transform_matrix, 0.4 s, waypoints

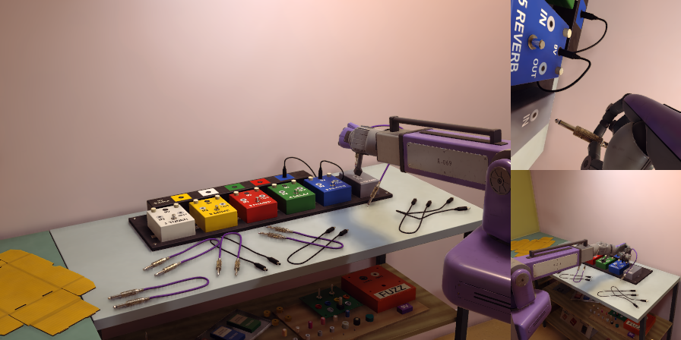R 683 -395 158, 3 -90 -43, 99 -2 11, 0, tips 19 37 104, 20 58 104, 7 32 70, -8 29 64, -17 31 56. Base. Camera -338 1301 797, 61 -72 -34, -77 -64 -2
matrix: 0.104 0.994 0.030 0.683 0.427 -0.018 -0.904 -0.395 -0.898 0.106 -0.426 0.158; gripper: 0.000; thumb: 0.019 0.037 0.104; index: 0.020 0.058 0.104; middle: 0.007 0.032 0.070; ring: -0.008 0.029 0.064; little: -0.017 0.031 0.056
base: 0.000 0.000 0.000

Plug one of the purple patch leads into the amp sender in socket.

matrix: -0.028 0.995 0.100 0.696 0.340 0.103 -0.935 -0.399 -0.940 0.008 -0.341 0.139; thumb: 0.019 0.043 0.100; index: 0.021 0.050 0.100; middle: 0.007 0.032 0.069; ring: -0.008 0.029 0.063; little: -0.016 0.031 0.057
